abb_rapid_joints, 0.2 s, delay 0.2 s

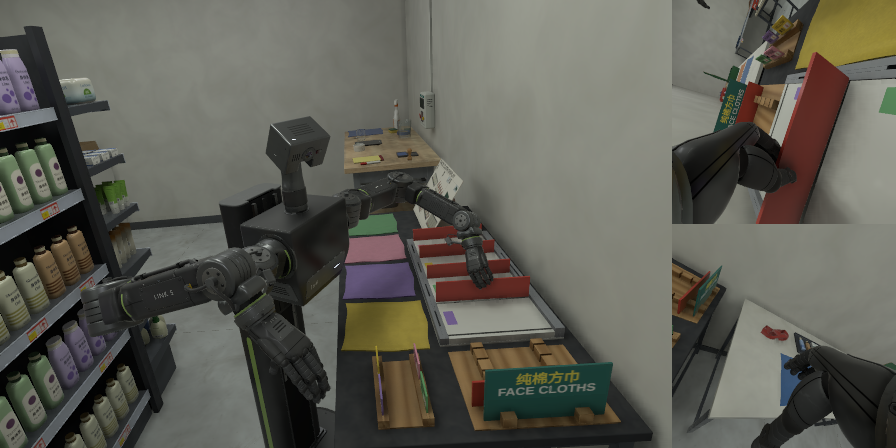R joints 67 112 -43 121 102 -72 16, 358 -441 317, 0 0 -100, 100 0 0, 81, tips 13 -10 103, 18 89 104, 3 90 105, -11 90 102, -24 88 86. L joints 77 86 -91 109 108 -44 -75, 460 351 81, 34 13 -93, -19 98 7, 0, tips 13 -34 105, 17 -48 106, 3 -45 105, -11 -41 102, -23 -42 92. Torso joints 684. Base. Camera 724 -842 782, -51 78 -37, 85 51 -10
T_ROB_R: MoveAbsJ [67.4,112.1,-42.5,121.0,101.7,-72.0,15.8], vmax, fine, tool0;
T_ROB_R: g_MoveTo 80.6;
T_ROB_R: Set_thumb [12.5,-10.4,103.3];
T_ROB_R: Set_index [17.8,89.0,104.3];
T_ROB_R: Set_middle [3.3,89.6,105.3];
T_ROB_R: Set_ring [-10.5,89.9,102.2];
T_ROB_R: Set_little [-23.7,87.8,85.8];
T_ROB_L: MoveAbsJ [77.1,85.6,-91.5,109.1,108.0,-44.0,-74.9], vmax, fine, tool0;
T_ROB_L: g_MoveTo 0.0;
T_ROB_L: Set_thumb [12.6,-34.1,104.6];
T_ROB_L: Set_index [17.0,-48.3,106.1];
T_ROB_L: Set_middle [2.8,-44.6,105.5];
T_ROB_L: Set_ring [-11.1,-40.7,102.0];
T_ROB_L: Set_little [-23.2,-41.7,92.0];
Set_torso [683.8];
Set_base [0.0,0.0,0.0];

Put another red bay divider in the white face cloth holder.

T_ROB_R: MoveAbsJ [67.3,111.9,-42.4,120.9,101.6,-72.1,15.9], vmax, fine, tool0;
T_ROB_L: MoveAbsJ [75.8,85.1,-92.1,108.4,108.0,-42.3,-75.9], vmax, fine, tool0;
T_ROB_L: Set_thumb [10.2,-64.1,87.7];
T_ROB_L: Set_index [16.3,-26.9,96.1];
T_ROB_L: Set_middle [3.7,-37.2,101.9];
T_ROB_L: Set_ring [-9.2,-36.0,99.7];
T_ROB_L: Set_little [-23.1,-42.4,91.9];
Set_base [0.0,0.1,0.0];
